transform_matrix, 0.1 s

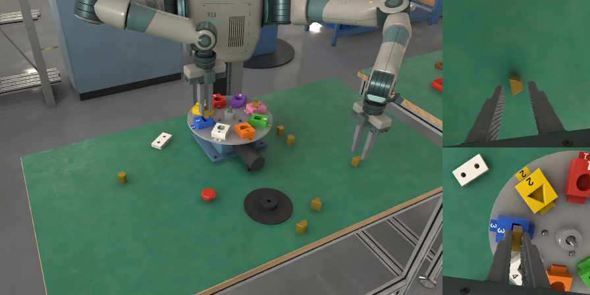R 502 -117 987, 0 -1 -100, -33 94 -1, 13. L 648 399 881, -1 0 -100, 95 30 -1, 38. Base. Camera 1648 -222 1717, -78 11 -61, 13 99 2
right matrix: -0.945 -0.328 0.001 0.502 -0.328 0.945 -0.005 -0.117 0.000 -0.005 -1.000 0.987; gripper: 0.013
left matrix: -0.303 0.953 -0.006 0.648 0.953 0.303 -0.003 0.399 -0.001 -0.007 -1.000 0.881; gripper: 0.038
base: 0.000 0.000 0.000

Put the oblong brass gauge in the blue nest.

right matrix: -0.945 -0.327 0.002 0.502 -0.327 0.945 -0.003 -0.117 -0.001 -0.004 -1.000 0.984; gripper: 0.000
left matrix: -0.302 0.953 -0.005 0.647 0.953 0.302 -0.004 0.399 -0.002 -0.006 -1.000 0.881
